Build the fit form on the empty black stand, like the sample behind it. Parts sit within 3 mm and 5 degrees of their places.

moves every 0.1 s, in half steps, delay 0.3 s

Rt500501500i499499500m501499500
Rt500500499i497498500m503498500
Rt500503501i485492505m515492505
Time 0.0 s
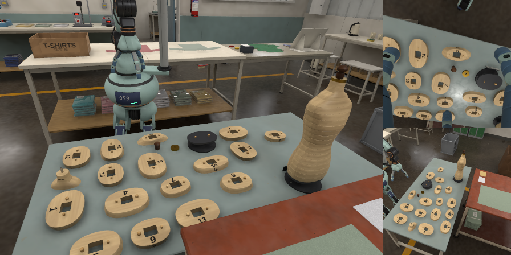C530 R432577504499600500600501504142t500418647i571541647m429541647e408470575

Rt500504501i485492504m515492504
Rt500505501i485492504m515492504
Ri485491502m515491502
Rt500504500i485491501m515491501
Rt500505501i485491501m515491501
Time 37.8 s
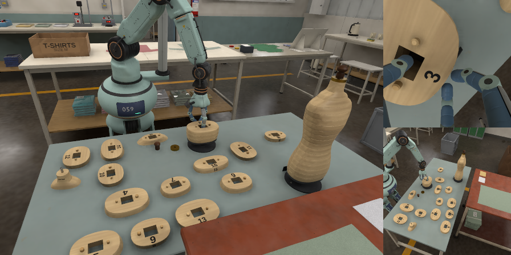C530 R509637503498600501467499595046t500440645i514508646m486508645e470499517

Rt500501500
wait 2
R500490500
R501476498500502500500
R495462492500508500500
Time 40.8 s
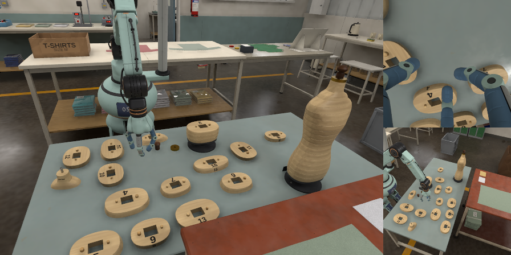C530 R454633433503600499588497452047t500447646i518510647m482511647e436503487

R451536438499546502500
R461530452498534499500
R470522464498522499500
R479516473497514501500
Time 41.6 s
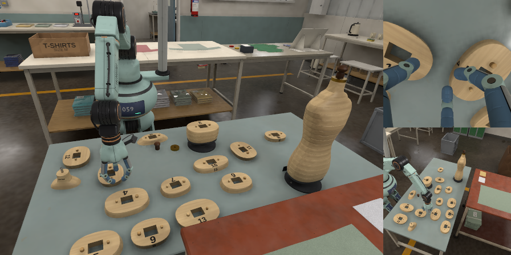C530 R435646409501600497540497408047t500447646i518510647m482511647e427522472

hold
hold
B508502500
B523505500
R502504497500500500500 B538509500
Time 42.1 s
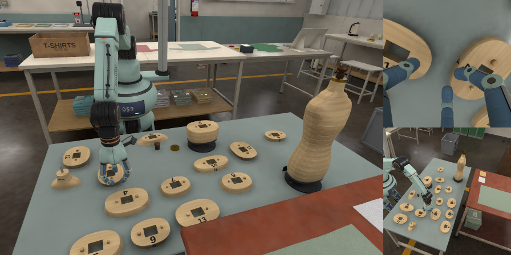C530 R434647408501600497538497408047t500447646i518510647m482511647e427523471

B549511499
B551512499
B548511500
B538509500
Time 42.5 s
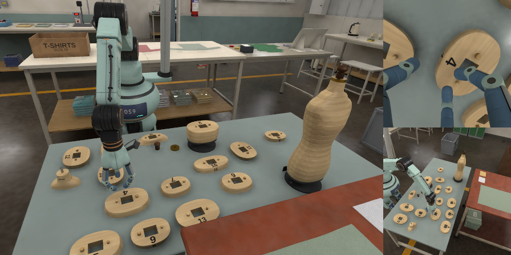C530 R440647398501600497538496408047t500447646i518510647m482511647e431523464

B524505500
hold
hold
hold
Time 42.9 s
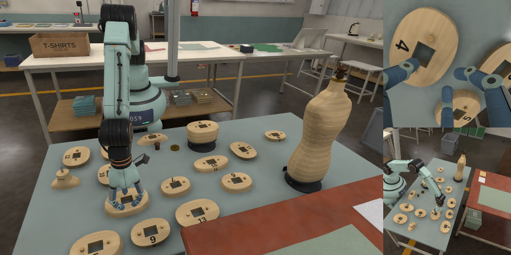C530 R450647381501600497538497408047t500447646i518510647m482511647e442523446

R500498500
hold
hold
hold
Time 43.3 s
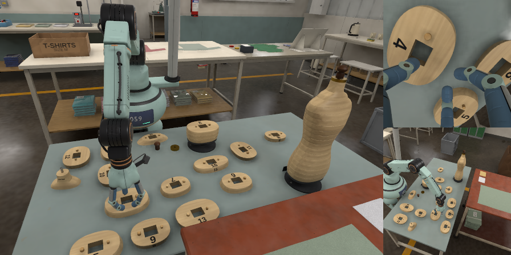C530 R450647381501600497538496408047t500447646i518510647m482511647e443523444

R501518503
R503536502
R503542499
R500538500
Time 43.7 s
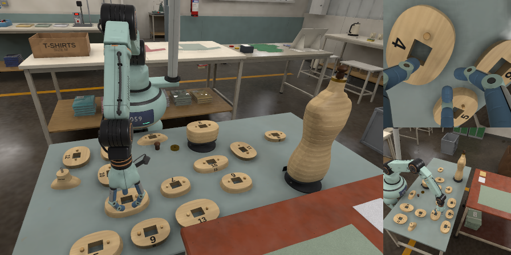C530 R450647381501600497538497408047t500447646i518510647m482511647e443523444

R500530500
R500522500
R500512500
hold
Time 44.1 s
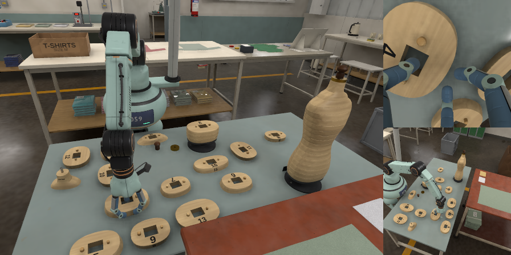C530 R451656381501600497538497408047t500447646i518510647m482511647e444529442

hold
hold
Rt500505500i495497500m505497500
hold
Rt500505500i495497500m505497500
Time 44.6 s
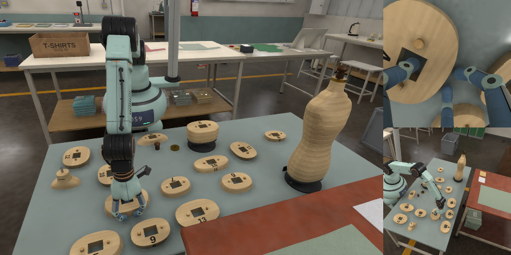C530 R451658381501600497538497408047t500447646i518510647m482511647e444531441

Rt500505500i495497499m505497499
R500502500t500505500i495497500m505497500
Rt500501500i495497500m505497500
Rt500499500i496498500m504497500
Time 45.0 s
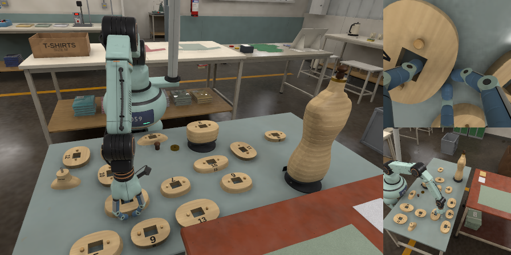C530 R451658381501600497538497408036t500452646i513507647m487508647e444531441

Rt500501500i499499499m501499499
Rt500510499i491494494m509494494
Rt500520496i482489487m518489487
Rt500525493i477485481m523486481
Ri477486481m523486481
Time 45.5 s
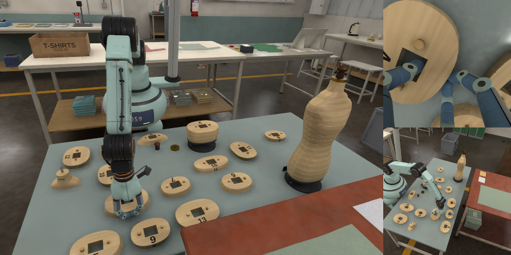C530 R451658381501600497538497408026t500455647i507505646m493505646e444531441

Ri477485481
hold
Rt500523494
hold
R500498500
R502488501
R504474505
R514454520
R526436539
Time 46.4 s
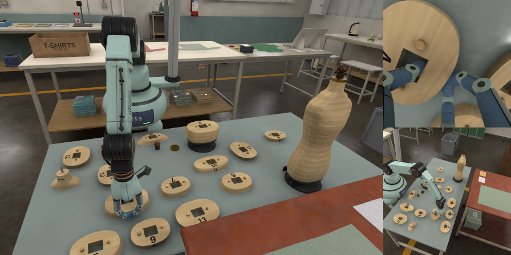C530 R451658381501600497538496408022t500457646i505505645m495505645e444531441

R540432558
R549436571502502501500
R554444578502502501500
R556448582
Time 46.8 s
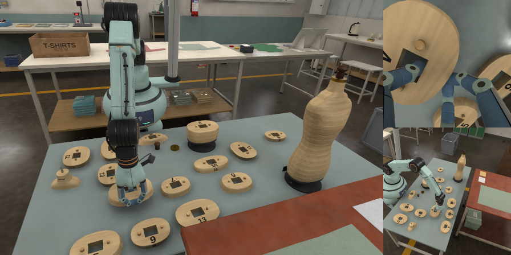C530 R454649385501600496538496408022t500457646i505505645m495505645e445522445

R559454586500502500500
R559460586
R560464587503502499500
R562466588
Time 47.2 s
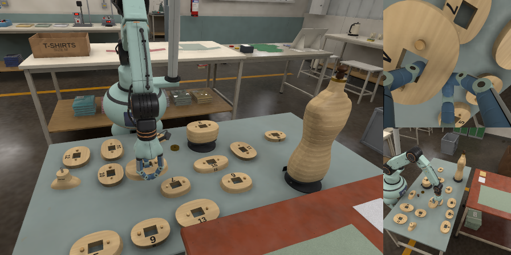C530 R467635404501600496537496407022t500457646i505505645m495505645e451506457

R562470588503502499500
R561474589
R563478590502502501500
R563482590
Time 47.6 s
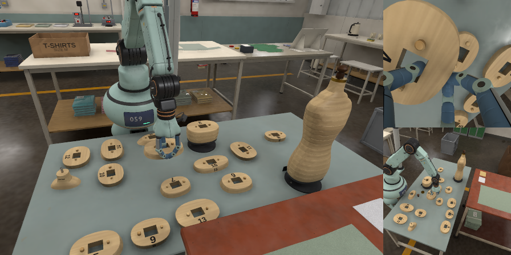C530 R480628423501600495536495407022t500457646i505505645m495505645e456495469

R564486591503502499500
R563490590501502498500
R563496593501502498500
R563498590
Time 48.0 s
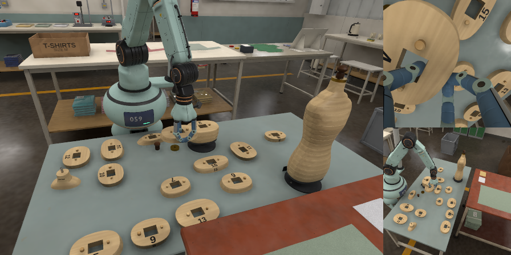C530 R494623442500600495535495406022t500457646i505505645m495505645e461488480

R559502586
R555508579503502499500
R546512564
R536512549
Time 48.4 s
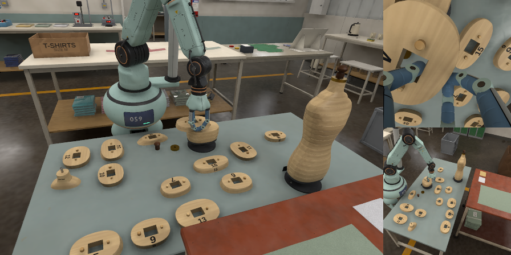C530 R508622462501600495533495406022t500457646i505505645m495505645e467486489

R521512531
R511512516
R505508508
hold
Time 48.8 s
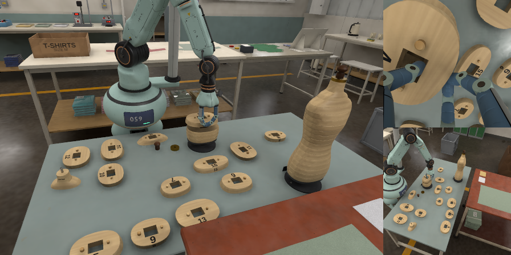C530 R517625475501600495532495406022t500457646i505505645m495505645e474487494

hold
hold
R500502500
R500504500
R501506498
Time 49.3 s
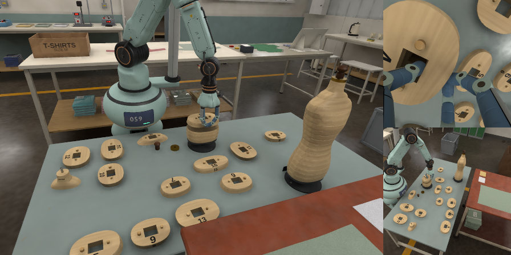C530 R518626476501600495533495406022t500457646i505505645m495505645e476488495

R503508499
R502510501
R500508500
R500508500
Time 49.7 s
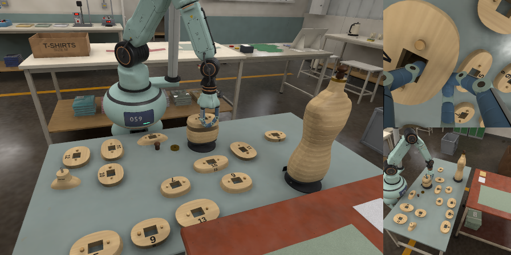C530 R518627476501600495533495406022t500457646i505505645m495505645e477489494

R500508500
R500508500
R500508500
R500508500
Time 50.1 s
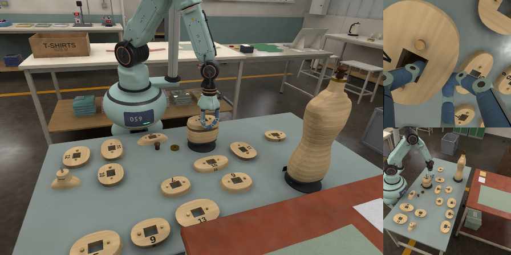C530 R518629476501600495533495406022t500457646i505505645m495505645e478490493

R501508498
R501506498
hold
hold
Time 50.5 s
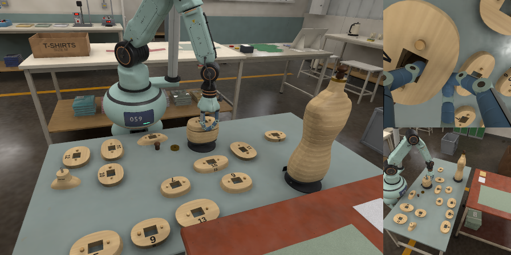C530 R518631476501600495533495406022t500457646i505505645m495505645e480491493

hold
R498500499t500491500i506502500m493502500
Rt500486500
Rt500482499i507502500m493503500
Rt500492500i508504502m491505502
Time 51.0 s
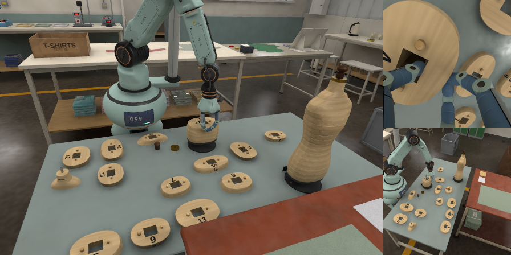C530 R518632476501600495533495406022t500457646i505505645m495505645e480492492

Rt500503500i508504502m493504502
Rt500508501
hold
hold
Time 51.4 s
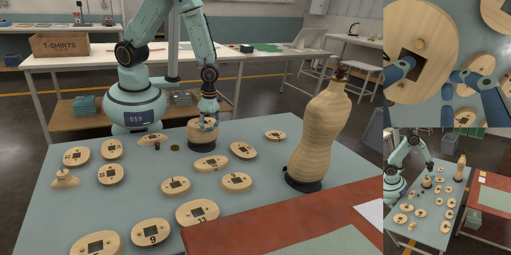C530 R518632476501600496533496406040t500442646i511506645m488507645e480492492

Rt500502500i501501500
Rt500501500
hold
hold
R500490500
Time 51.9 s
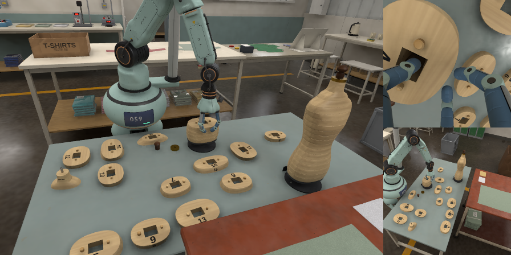C530 R518632476501600496533496406045t500449647i518510647m483510646e480492492

R500476500
R494464494500506500500
R485456482500512500500
R471458459500522500500
R454466440500534500500
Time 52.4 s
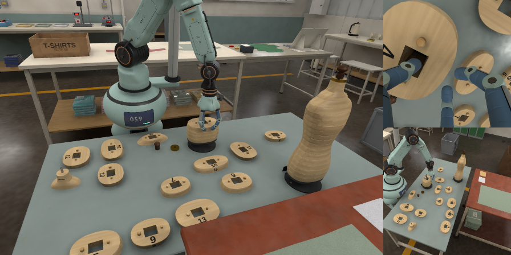C530 R518629476501600496532495405045t500449647i518511647m482510646e479491493

R443476424500544500500
R438484419500550500500
R436490416499556502500
R434494415499560502500
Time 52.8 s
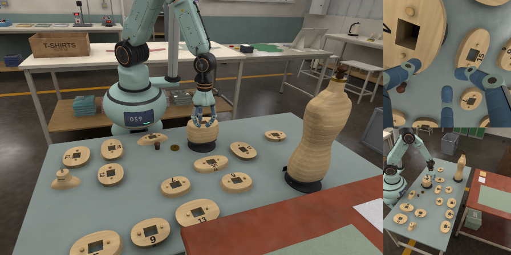C530 R510620466501600496512495401045t500449647i518511647m482510646e470485493

R437500414499564502500
R439504418497566501500
R440506421497568501500
R440508421499570502500
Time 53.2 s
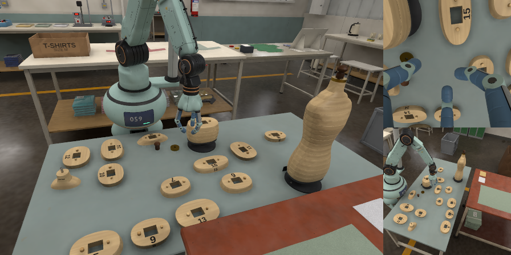C530 R496618448499600496469496405045t500449647i518511647m482510646e462485487

R441510423499570502500
R443510427499568502500
R444514425499568502500
R446516426499568502500
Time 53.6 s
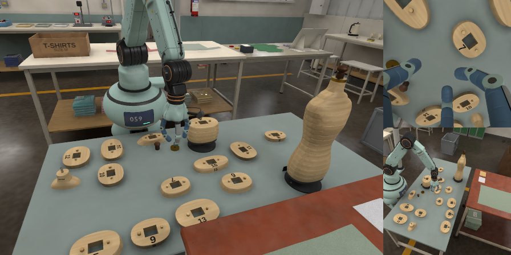C530 R483620431496600497426495433045t500449647i518511647m482510646e457488479

R444518425497570501500
R444518425497570501500
R445520428499568502500
R443524427499568502500
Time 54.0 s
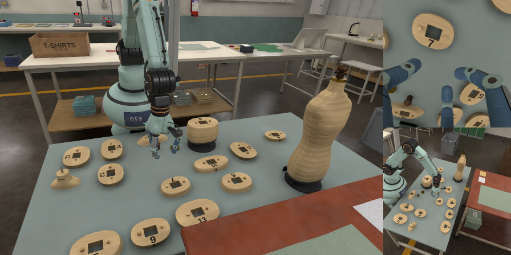C530 R470623414494600499402494479045t500449647i518511647m482510646e454494469

R443526424500568500500
R441528423500566500500
R438530419499564502500
R440532421499562502500
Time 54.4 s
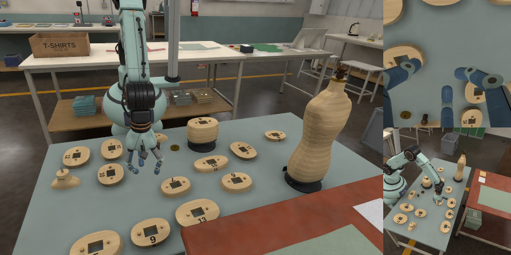C530 R458628399494600502405494531045t500449647i518511647m482510646e449502459

R440536421499558502500
R439538422499554502500
R446536431497546501500
R453536438498536499500
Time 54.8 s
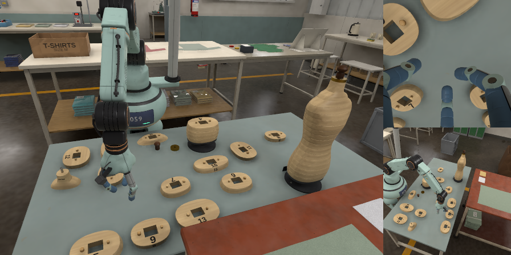C530 R446633384495600505426493567045t500449647i518511647m482510646e442516448

R462532450500526500500
R470530461499520502500
R482522475497512501500
R493514489
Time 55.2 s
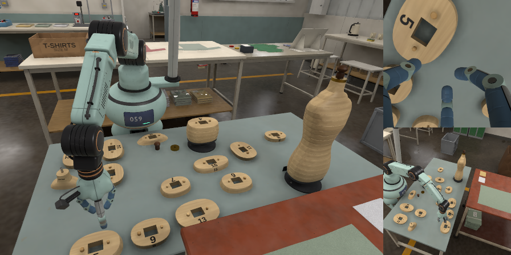C530 R433642367497600507457493590045t500449647i518511647m482510646e435534439

R497506494500502500500
hold
R500502500
hold
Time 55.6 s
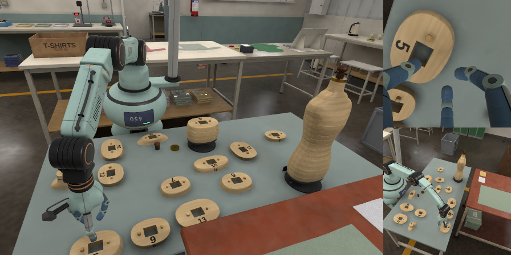C530 R430646362497600506464493593045t500449647i518511647m482510646e432545436

R499502502
R499516502
R500534504
R500542504497500501500
R499540502
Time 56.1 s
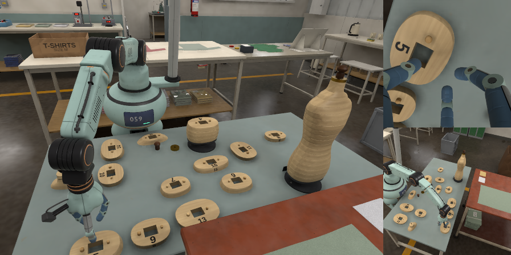C530 R429647362497600507464493593045t500449647i518511647m482510646e432546436

R500530500500500500500
R500522500
R500512500
hold
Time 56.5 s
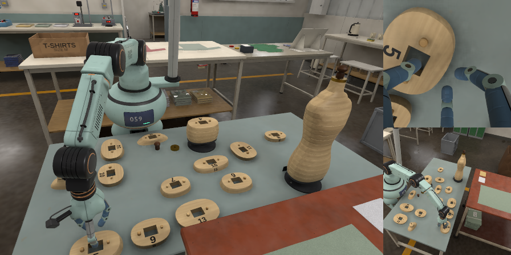C530 R429654363497600506464493593045t500449647i518511647m482510646e432550435

hold
Rt500505500i496497500m504498500
R500502500
Rt500505500i495497500m504498500
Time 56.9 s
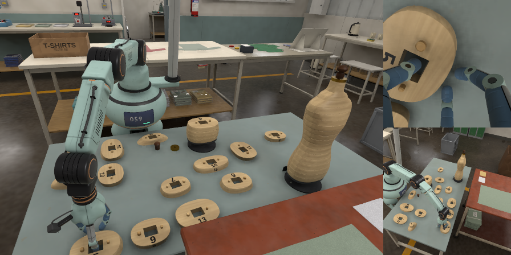C530 R429658363497600506464493593045t500449647i518511647m482510646e432553435

Rt500505500i495498500m504497500
Rt500505500i495498500m504497500
Rt500501500i495497500m504497500
R500502500t500499500i495497500m505498500
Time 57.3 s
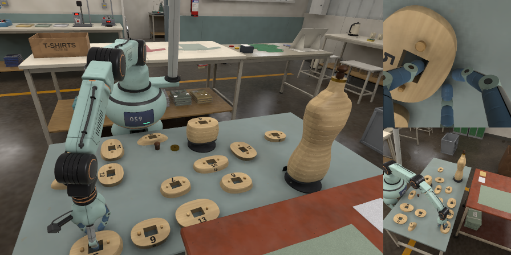C530 R429658363497600506464493593037t500454647i515508647m486508647e432553435

Ri495497500m505498500
Ri495497500m505497500
Rt500501500i497498499
Rt500510498i490494493m510494493
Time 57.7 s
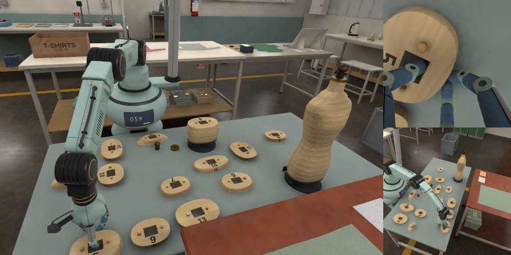C530 R429658363497600506464493593027t500456647i509505647m491505647e432553435

Rt500519496i480489485m519489485
Rt500524493i475486478m525486478
Rm524487480
Rt500524493i475485479m525486480
hold
R500496500
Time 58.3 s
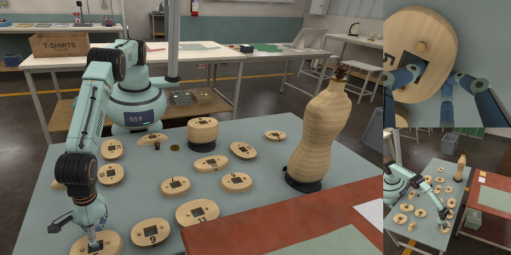C530 R429658363497600506464493593020t500459646i505503646m495503646e432553435

R500486500500498500500
R502470501500492500500
R504446505498482499500
R507424511498470499500
R517412526500456500500
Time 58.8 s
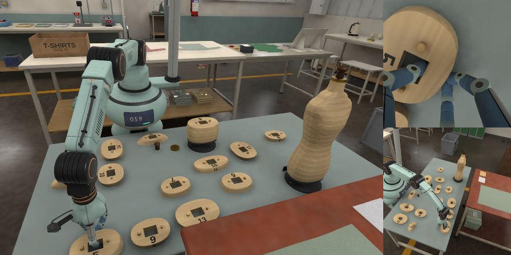C530 R429657363497600506463493593020t500459646i505503646m495503646e432552435

R528408540500442500500
R539418556500434500500
R546436567500430500500
R549452571500428500500
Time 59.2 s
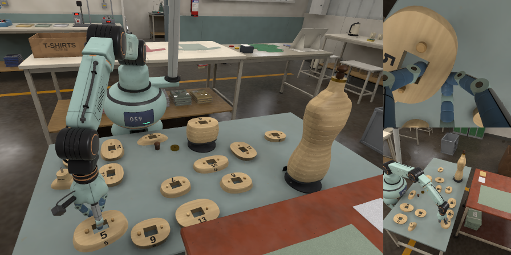C530 R432640367496600505440494580019t500459646i505503646m495503646e434537438

R547466570502430501500
R549476571502430501500
R547480570501430498500
R547484570501428498500
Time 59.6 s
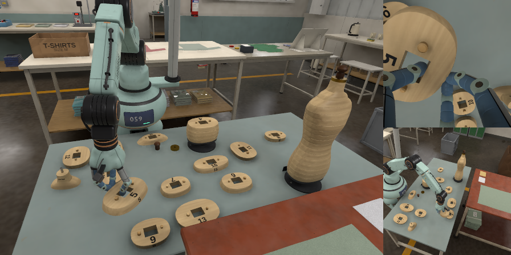C530 R442627381494600501408494538019t500460646i505503646m495503646e439514448

R547488570500428500500
R547492570502428501500
R545492569503430499500
R545492569503430499500
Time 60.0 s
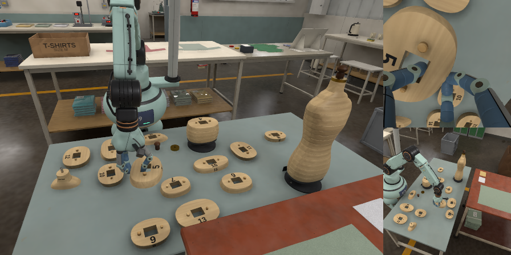C530 R452624396494600498401493485019t500460646i505503646m495503646e444502458

R545492569501428498500
R549492571501428498500
R548492572500430500500
R550492573502430501500
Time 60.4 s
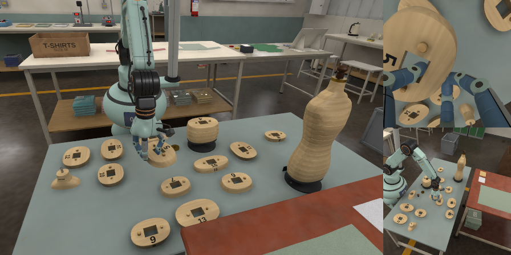C530 R463622411495600496424493436019t500460646i505503646m495503646e449494467

R552492577502430501500
R557492585503430499500
R559492588503432499500
R556492582501440498500
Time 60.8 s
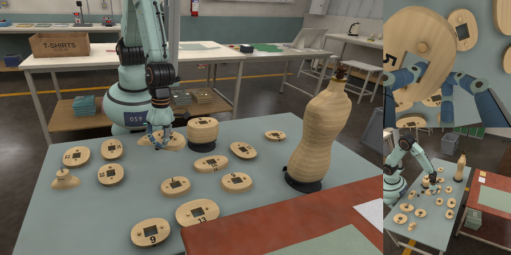C530 R474620427497600494467493406019t500460646i505503646m495503646e452488476

R550492576501450498500
R544492563502464501500
R533494547502476501500
R523496532503484499500
